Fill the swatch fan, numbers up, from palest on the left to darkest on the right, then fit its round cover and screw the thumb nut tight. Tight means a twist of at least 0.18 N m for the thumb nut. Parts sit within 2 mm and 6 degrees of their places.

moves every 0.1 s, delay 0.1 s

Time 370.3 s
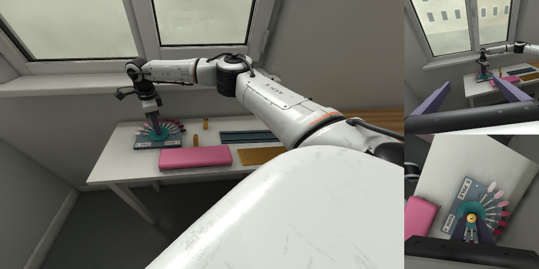C544 R450607362500600500462500592026e520534335 L414526243504532594600498496128e394575162 E460545

R500500500500501500524
hold
hold
hold
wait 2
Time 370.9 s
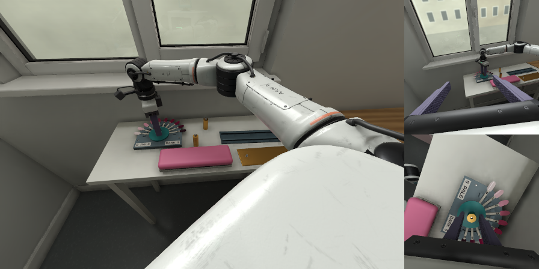C544 R450607362500600500463500593050e520534335 L414526243504532594600498496128e394575163 E460545

R500499500
R500496499
R501491498
R501484496
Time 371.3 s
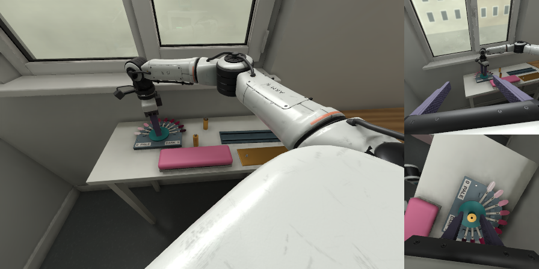C544 R450606361500600500463500593050e520534335 L414526243504532594600498496128e394575162 E460545

R502477493
R507470488
R513466484
R520468481
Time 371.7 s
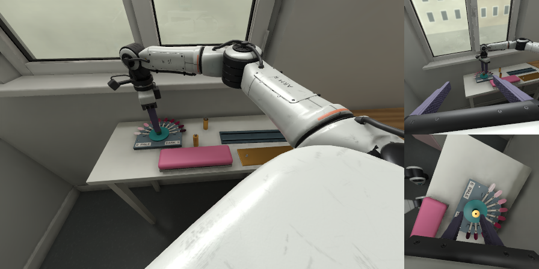C544 R452595357500600500463499593050e523529336 L414526243504532594600498496128e394575163 E460545

R524473479e528483505
R524479480e528484503
R522484482e524489502
R518488485e517496502
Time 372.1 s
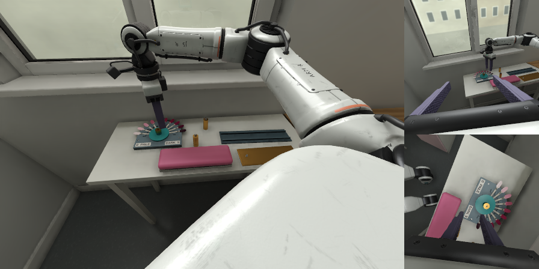C544 R462583349499600501463499593050e535521338 L414526243504532595600498496128e394575163 E460545

R513490489e513497501
R509494493
R505496496
R502498498
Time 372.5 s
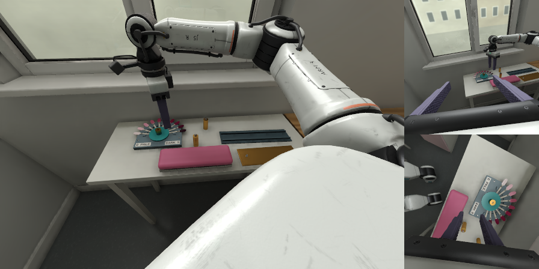C544 R467580344500600501463499593050e542519339 L414526243504532595600498496128e394575163 E460545

hold
hold
hold
hold
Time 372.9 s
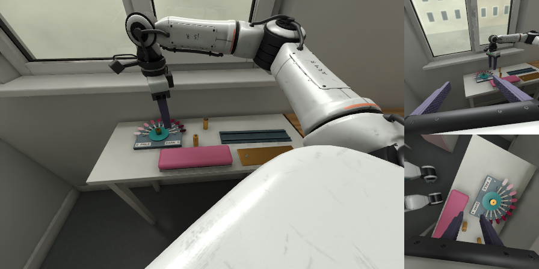C544 R468579344500600500463500593050e542519339 L414526243504532594600498496128e394575162 E460545

hold
hold
hold
hold
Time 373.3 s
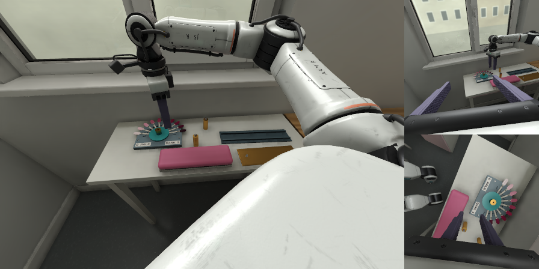C544 R468579344500600500463500593050e542519339 L414526243504532594600498496128e394575162 E460545

done
